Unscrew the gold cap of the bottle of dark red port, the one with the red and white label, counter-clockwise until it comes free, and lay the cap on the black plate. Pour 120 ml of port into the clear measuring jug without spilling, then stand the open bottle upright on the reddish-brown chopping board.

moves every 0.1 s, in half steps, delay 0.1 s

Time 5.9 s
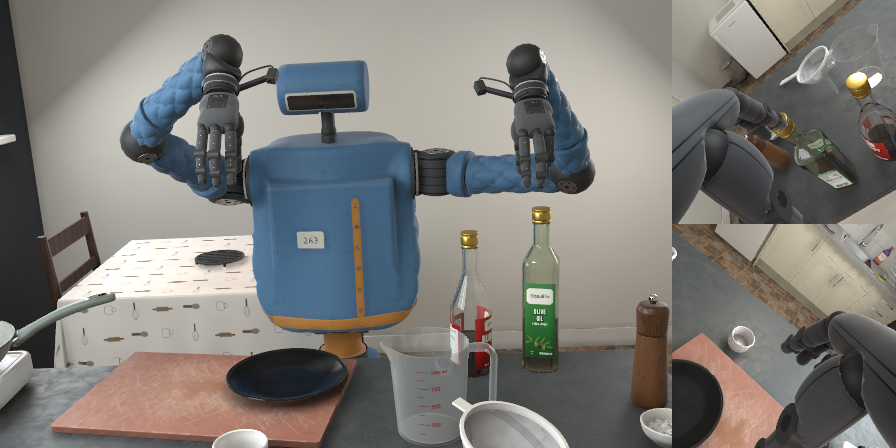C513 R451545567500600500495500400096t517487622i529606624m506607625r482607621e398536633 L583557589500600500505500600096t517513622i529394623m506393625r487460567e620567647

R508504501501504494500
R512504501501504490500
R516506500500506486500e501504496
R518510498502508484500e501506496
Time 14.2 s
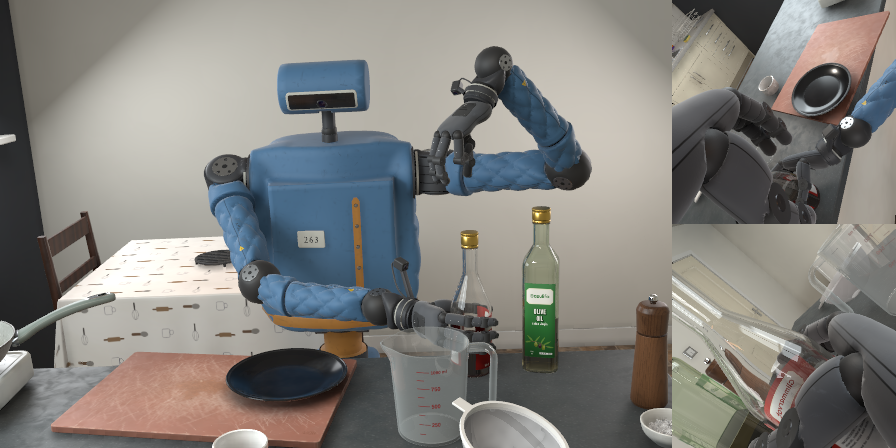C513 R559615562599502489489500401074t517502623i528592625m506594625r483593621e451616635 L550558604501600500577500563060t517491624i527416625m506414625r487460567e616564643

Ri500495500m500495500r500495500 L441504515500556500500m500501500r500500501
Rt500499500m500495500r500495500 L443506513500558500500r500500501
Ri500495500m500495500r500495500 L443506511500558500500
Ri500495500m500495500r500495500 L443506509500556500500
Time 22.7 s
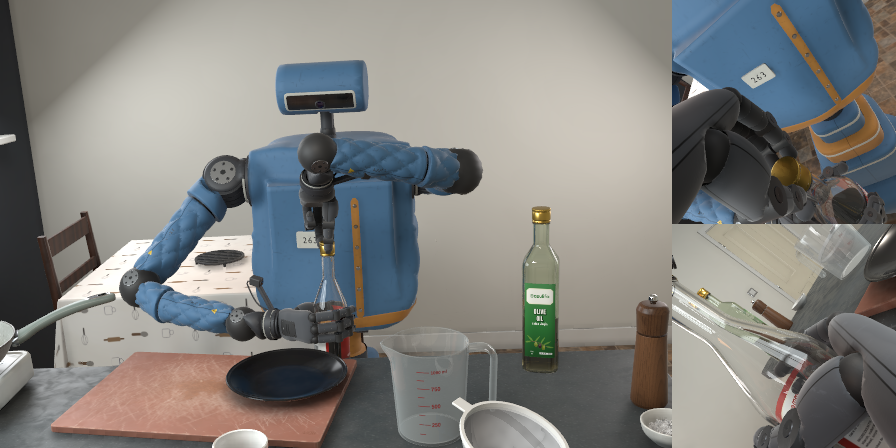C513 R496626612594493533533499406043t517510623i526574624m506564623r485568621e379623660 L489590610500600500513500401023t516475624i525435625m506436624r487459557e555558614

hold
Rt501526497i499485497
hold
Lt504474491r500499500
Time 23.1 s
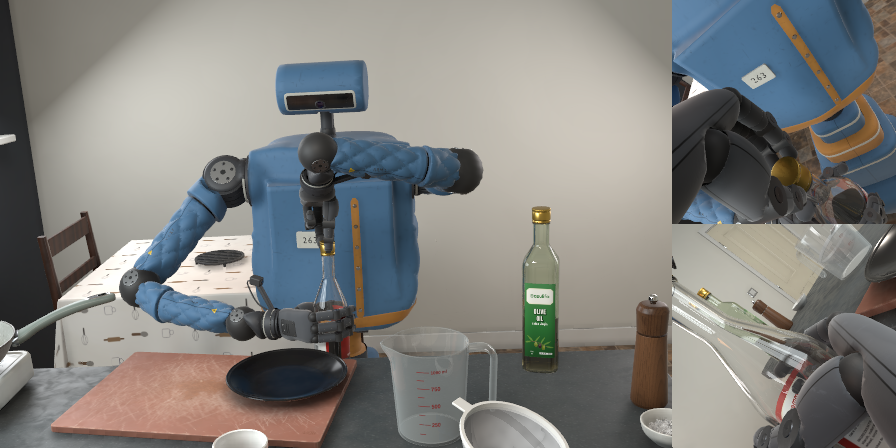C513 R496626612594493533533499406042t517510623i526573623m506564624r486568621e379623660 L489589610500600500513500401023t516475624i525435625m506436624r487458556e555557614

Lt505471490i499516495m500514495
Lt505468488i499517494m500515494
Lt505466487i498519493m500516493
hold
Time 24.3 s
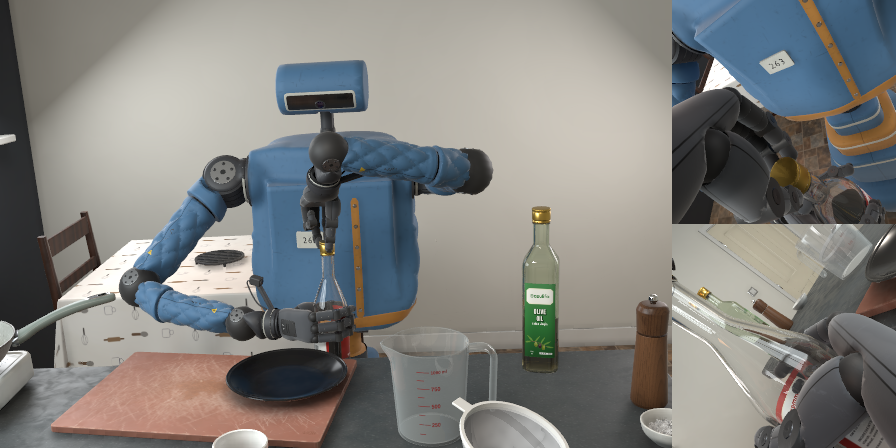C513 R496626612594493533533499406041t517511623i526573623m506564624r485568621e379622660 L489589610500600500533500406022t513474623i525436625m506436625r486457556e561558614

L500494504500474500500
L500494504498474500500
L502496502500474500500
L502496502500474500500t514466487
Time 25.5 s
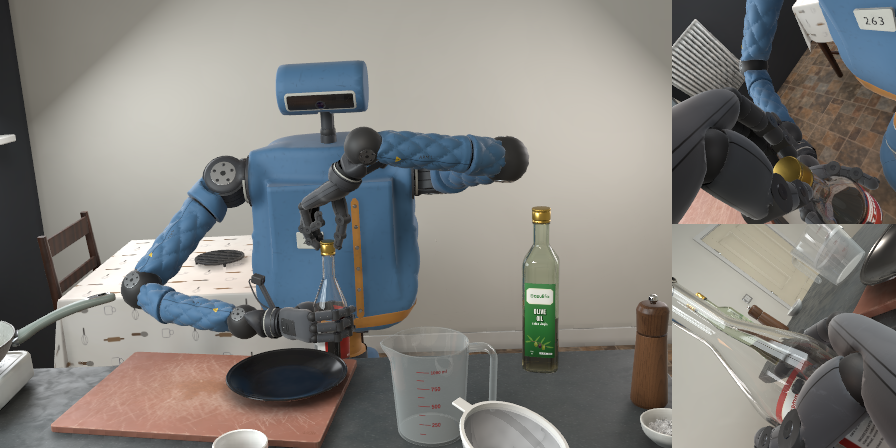C513 R496626611596494528528499404042t516510623i526574624m506564623r486568621e380625663 L489589610500600500589500454021t523474624i525435625m506438624r486457556e580553619

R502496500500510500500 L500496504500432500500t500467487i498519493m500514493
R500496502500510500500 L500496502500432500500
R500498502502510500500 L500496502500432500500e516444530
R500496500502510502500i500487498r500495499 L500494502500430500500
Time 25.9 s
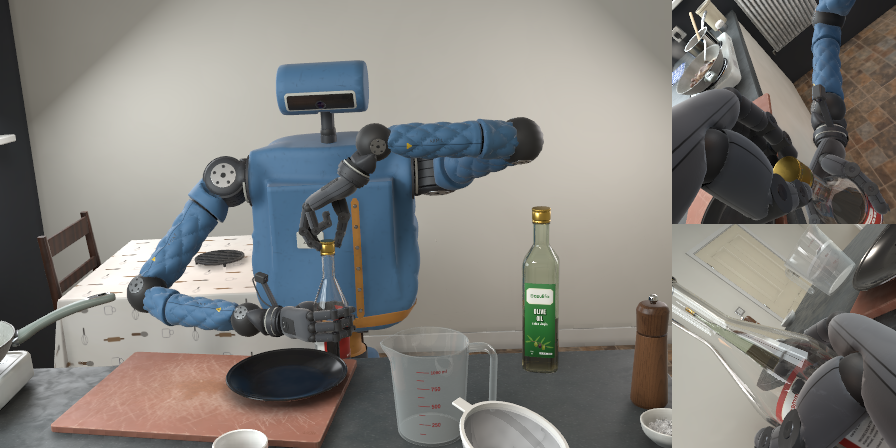C513 R496626611598493520520499402042t516510623i526573624m506564623r486568621e381629667 L489589610500600500600500504022t522474624i525435625m506437624r486457556e588545625

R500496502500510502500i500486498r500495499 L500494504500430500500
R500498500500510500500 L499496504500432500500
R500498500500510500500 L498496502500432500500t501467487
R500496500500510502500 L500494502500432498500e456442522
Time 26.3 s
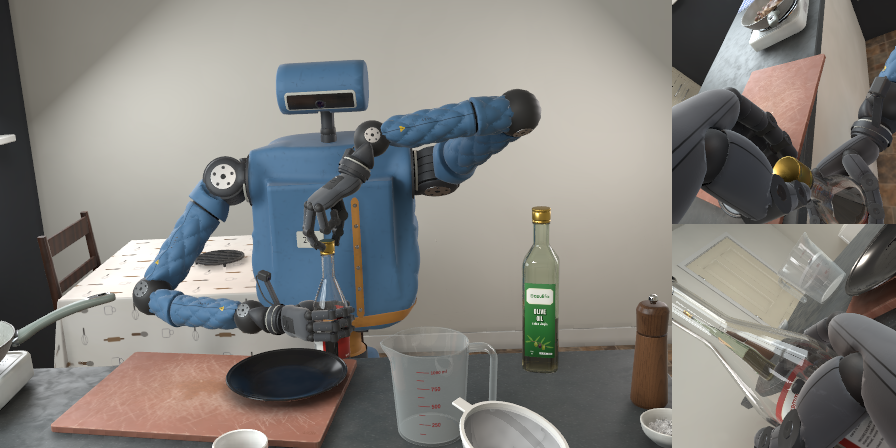C513 R496626610599493513513499401042t516510623i526573624m506564623r486568620e383632672 L489589610500600500585500553022t521474624i525435625m506437624r486457556e587531631

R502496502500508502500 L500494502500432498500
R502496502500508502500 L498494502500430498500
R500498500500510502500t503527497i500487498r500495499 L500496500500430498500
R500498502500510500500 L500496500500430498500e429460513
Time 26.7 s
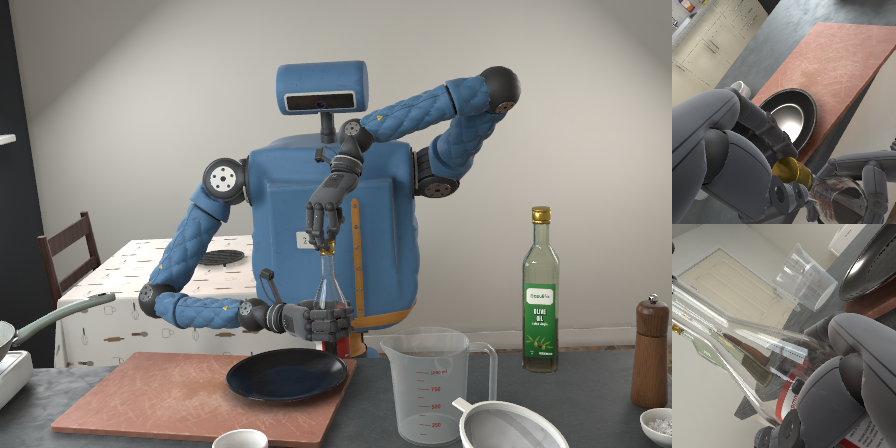C513 R496626610600493506506499400042t516510623i526573624m506564623r486568620e385636676 L489589610500600500547500588022t518474623i525435625m506436625r486457556e577520635

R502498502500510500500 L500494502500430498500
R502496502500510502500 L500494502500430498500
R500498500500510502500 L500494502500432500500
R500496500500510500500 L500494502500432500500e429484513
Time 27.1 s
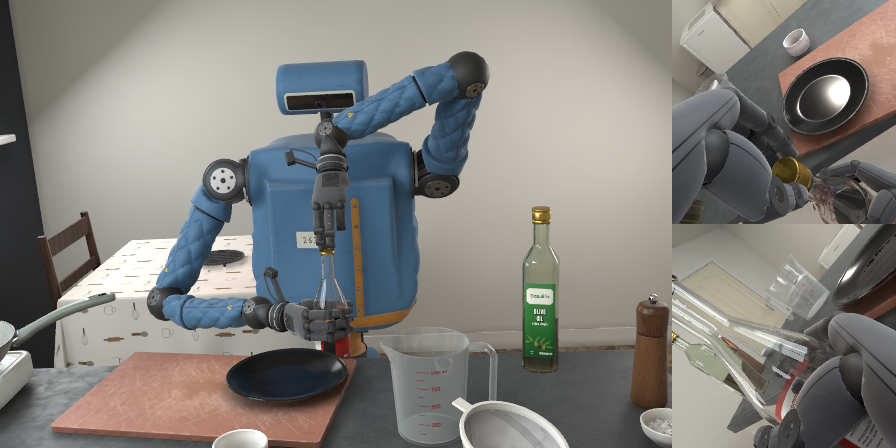C513 R496626609600493498498499400041t517511622i526573623m506564623r486568620e389639681 L489589610500600500496500600022t518474623i525435625m506436625r486457556e562513638

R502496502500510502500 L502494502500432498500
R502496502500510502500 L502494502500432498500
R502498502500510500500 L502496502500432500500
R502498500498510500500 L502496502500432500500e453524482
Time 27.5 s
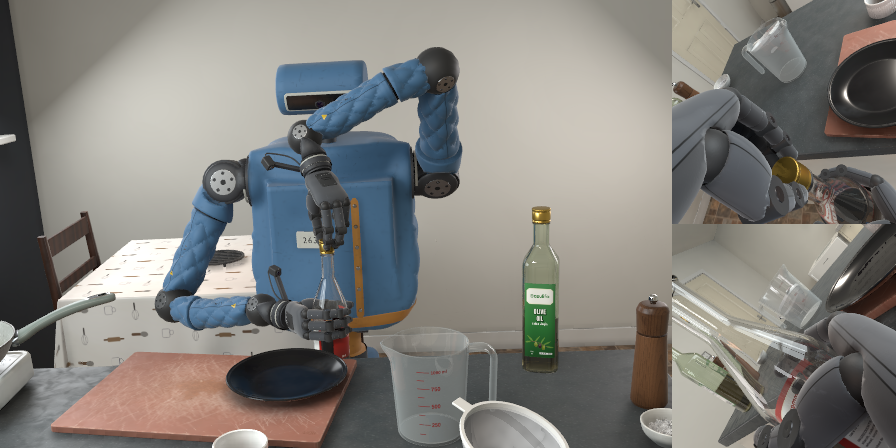C513 R496626609599493491491499400041t517511622i526574623m506564623r486568620e392642685 L489589609500600500447500585022t518474623i525435625m506436625r486457556e547510641

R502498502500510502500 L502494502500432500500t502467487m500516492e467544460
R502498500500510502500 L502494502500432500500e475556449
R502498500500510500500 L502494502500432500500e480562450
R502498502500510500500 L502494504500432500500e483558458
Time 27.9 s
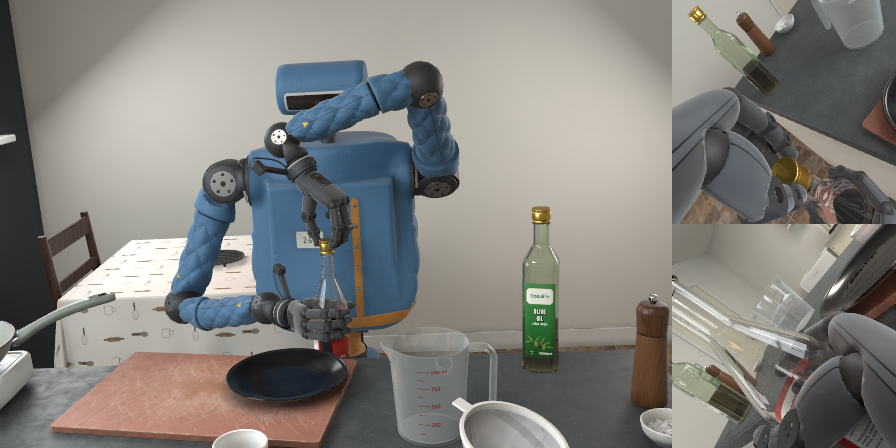C513 R496626608598493483483499401041t518511622i526574623m506564623r486568620e397645690 L489588609500600500412500547022t517474623i525435625m506435625r486457556e540518634

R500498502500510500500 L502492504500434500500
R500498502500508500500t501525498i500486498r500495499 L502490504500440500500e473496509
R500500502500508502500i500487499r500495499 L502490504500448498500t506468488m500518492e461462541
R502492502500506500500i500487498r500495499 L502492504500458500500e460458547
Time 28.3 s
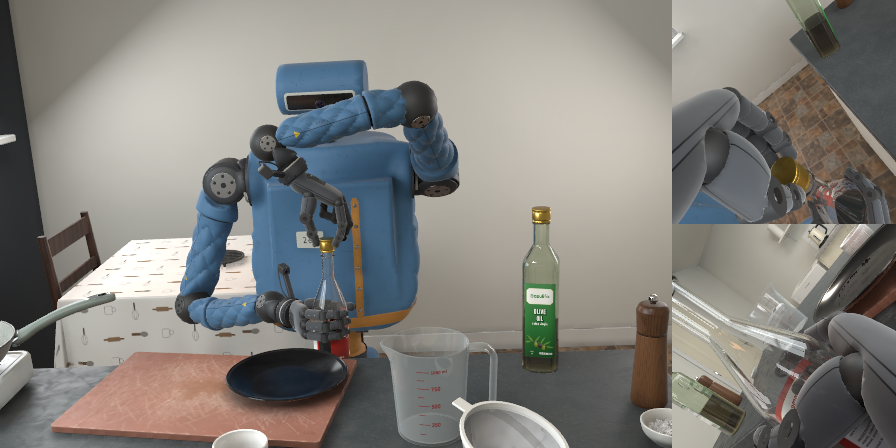C513 R496627608597493476476499403041t517511622i526573623m506564623r486568620e402648695 L489588609500600500400500500022t516474623i525435625m506435625r486457556e535524630

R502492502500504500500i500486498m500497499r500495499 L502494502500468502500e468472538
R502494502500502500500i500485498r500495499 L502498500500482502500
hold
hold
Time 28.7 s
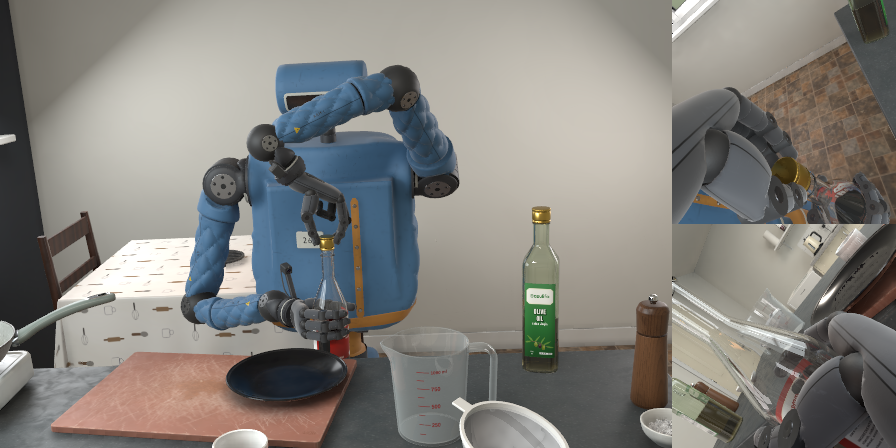C513 R496626607596493473473499404042t517510623i526573623m506564623r486568620e404649697 L489587609500600500403500475022t517474623i525435625m506436625r486457556e529518638

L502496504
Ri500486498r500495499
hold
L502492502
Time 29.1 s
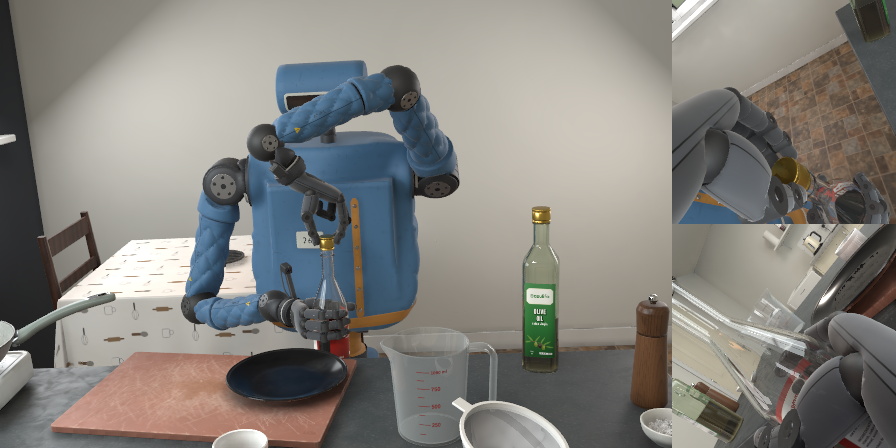C513 R496626607596493473473499404042t517510623i526574624m506564623r486568620e404649697 L489587610500600500403500475022t517474623i525435625m506436625r486457556e529518638

L502478504
L500462504
L500450504e506498499
L499452492500508500500e507506489
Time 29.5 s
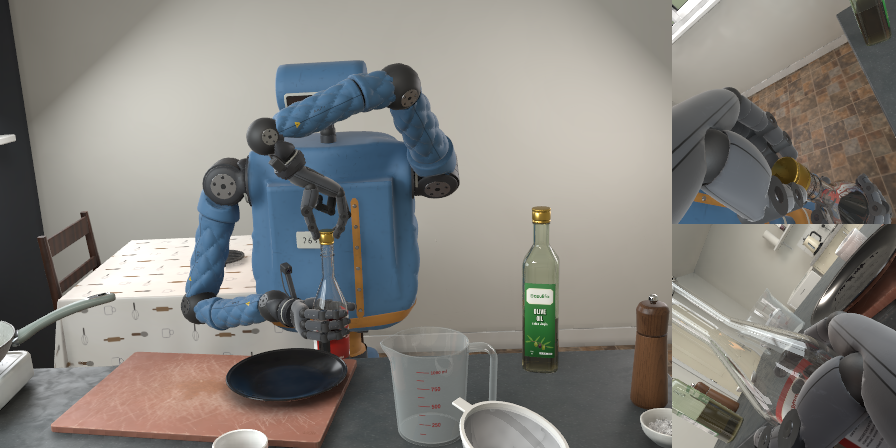C513 R496626607596493473473499404042t517510623i526574624m506564623r486568620e404649697 L489583610500600500403500475022t517474623i525435625m506436625r486457556e529517639

L493466473500522500500e497514488
L484484454500536498500e482524486
L478502436498548498500e479534478
L475510427498554500500e488542471
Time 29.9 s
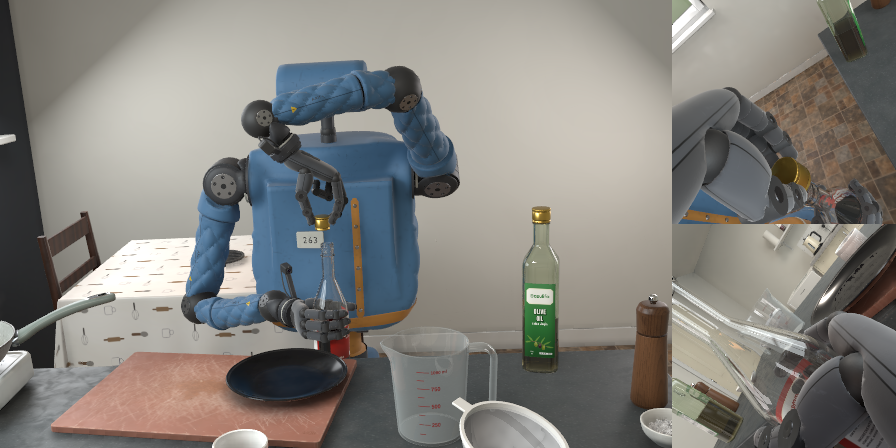C513 R496626607596493473473499404042t517510623i526574624m506564623r486568620e404649697 L487575604500600501400500491022t517474623i525435625m506436625r486457556e528519637

R502496502 L475514427500558500500e494550465
L477518430498558500500e499552462
L478522434498558500500e510552465
L478526440498558502500e514550464
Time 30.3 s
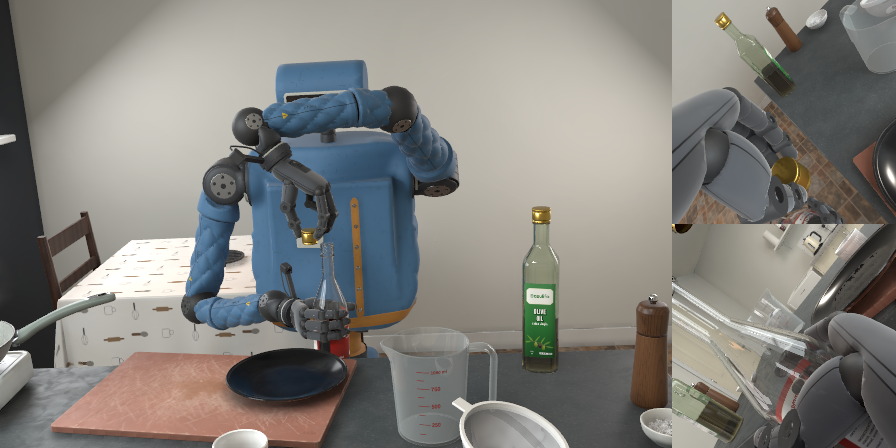C513 R496626607596493473473499404042t517510623i526574624m506564623r486568620e404649697 L481579587501600501405500532022t517474623i525435625m506436625r486457556e527529630

Ri500486498r499495499 L481530442498558502500e520546467
L483536446498558500500e523544471
L482540450498558500500e527546472
L482544452498558502500e531552470
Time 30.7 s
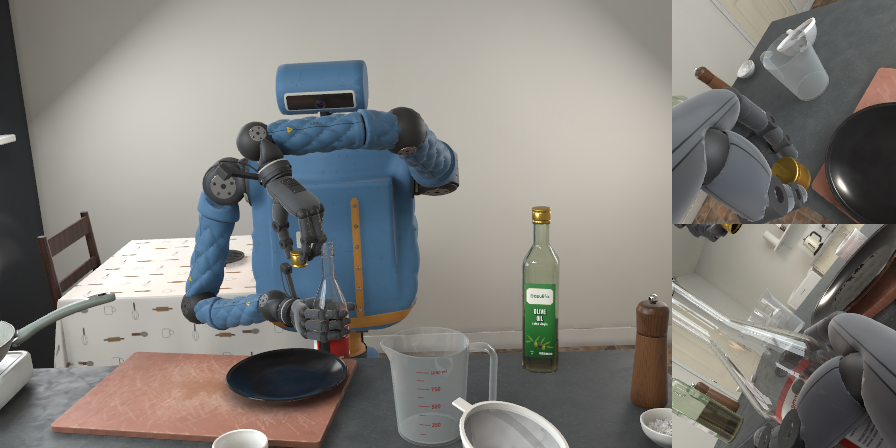C513 R496626607596493473473499404042t517510623i526574624m506564623r486568620e404649697 L477586574501600501427500569022t517474623i525435625m506436625r486457556e530539623

L484548456498558502500e534558470
L487554459498558502500e533558474
L487556459498558502500e537562477
Ri500486498r499495499 L485560462498560502500
